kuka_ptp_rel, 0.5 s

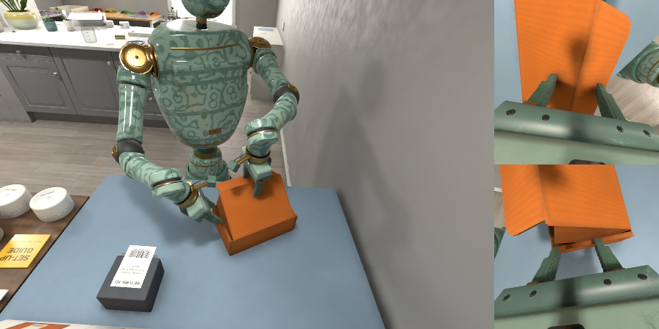R joints 40 22 -21 83 102 -116 -25, 521 -161 105, 2 57 -82, 100 -5 -1, 60. L joints 80 -4 -73 54 117 -124 6, 513 -27 169, -15 1 -99, -99 6 15, 67. Torso joints 360. Base. Camera 975 -329 690, -67 41 -63, 48 87 5

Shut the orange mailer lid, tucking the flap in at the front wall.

R: PTP_REL {A1 -1.61, A2 -2.53, A3 1.40, A4 -3.74, A5 -4.61, A6 2.49, A7 -5.44}
L: PTP_REL {A1 0.06, A2 -0.39, A3 0.12, A4 -0.95, A5 -0.19, A6 0.07, A7 -0.59}
L: GRIP(67.3)
